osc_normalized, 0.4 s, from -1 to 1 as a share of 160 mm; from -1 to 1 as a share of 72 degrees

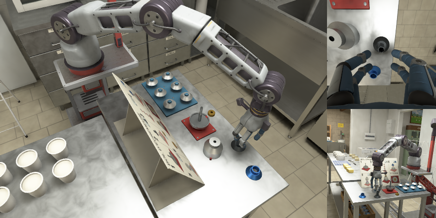R 869 398 941, 0 1 -100, -4 100 1, 46, tips 18 -31 147, 18 31 147, -18 31 147, -18 -31 147. Base. Camera 1150 -108 1657, -58 32 -75, 49 87 -1

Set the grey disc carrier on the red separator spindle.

[-0.010, 0.019, -0.130, -0.002, -0.003, 0.167, 0.52, 0.000, 0.050, 0.002, 0.000, -0.056, -0.001, 0.000, -0.056, -0.001, 0.000, 0.054, -0.001, 0.000, 0.000, 0.000]
